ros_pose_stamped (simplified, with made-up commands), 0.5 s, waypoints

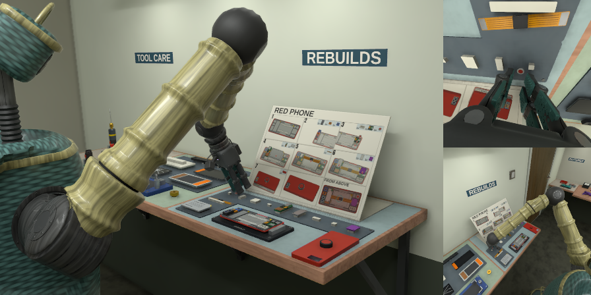R 723 37 35, 42 -8 -91, 19 98 0, 23. Camera -222 -1063 494, 61 76 -23, 77 -63 -4
pose: {position: {x: 0.7228, y: 0.0365, z: 0.0351}, orientation: {x: 0.095, y: 0.972, z: -0.020, w: 0.216}}
gripper: {position: 0.0234}

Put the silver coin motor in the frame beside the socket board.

pose: {position: {x: 0.7227, y: 0.0356, z: 0.0298}, orientation: {x: 0.095, y: 0.972, z: -0.021, w: 0.216}}
